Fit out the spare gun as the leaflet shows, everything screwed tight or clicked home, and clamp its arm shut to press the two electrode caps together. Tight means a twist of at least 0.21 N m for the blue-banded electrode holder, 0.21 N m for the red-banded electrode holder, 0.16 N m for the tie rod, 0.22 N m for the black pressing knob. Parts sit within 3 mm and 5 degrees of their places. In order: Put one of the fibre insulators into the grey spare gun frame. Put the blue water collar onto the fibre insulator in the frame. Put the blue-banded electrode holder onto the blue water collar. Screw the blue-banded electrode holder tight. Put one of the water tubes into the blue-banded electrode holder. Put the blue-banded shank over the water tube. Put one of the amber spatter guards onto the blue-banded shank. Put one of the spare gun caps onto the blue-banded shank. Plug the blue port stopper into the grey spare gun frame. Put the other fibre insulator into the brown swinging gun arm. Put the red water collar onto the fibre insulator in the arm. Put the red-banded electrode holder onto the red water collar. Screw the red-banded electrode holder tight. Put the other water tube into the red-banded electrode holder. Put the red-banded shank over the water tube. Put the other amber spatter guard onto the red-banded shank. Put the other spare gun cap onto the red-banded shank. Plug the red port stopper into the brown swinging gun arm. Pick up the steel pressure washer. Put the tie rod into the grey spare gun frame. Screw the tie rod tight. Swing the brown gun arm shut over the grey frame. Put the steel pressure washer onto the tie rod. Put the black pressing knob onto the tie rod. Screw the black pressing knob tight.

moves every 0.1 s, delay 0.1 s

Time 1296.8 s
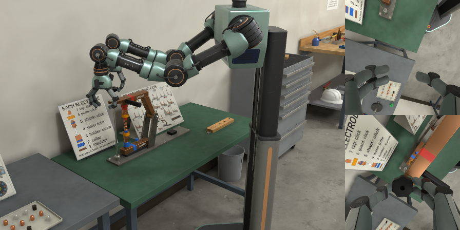C521 R425630694498600502600503493039t500472645i512528647m488528647e502594708 L427628617500600500590500456049t500533629i512468630m488468630e504590617

R501504488497497497500
hold
hold
hold
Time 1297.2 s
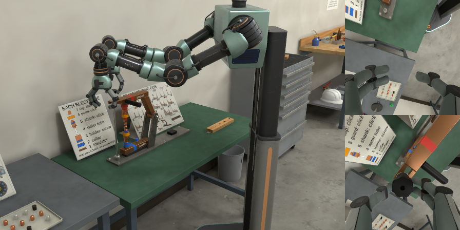C521 R425631690500600500600500496039t500472645i512528647m488528647e501592707 L427628617500600500590499456049t500533629i512468630m488468630e504590616

hold
R502499500
R502500500
R502504500
R501507500
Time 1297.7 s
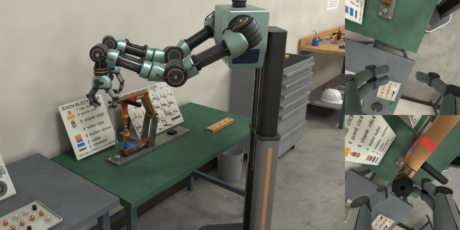C521 R425632690500600500600500496039t500472645i512528647m488528647e502592707 L427628617500600500590499456049t500533629i512468630m488468630e504590616

R501508500
R502507500
R502504500
R502501500500500501500
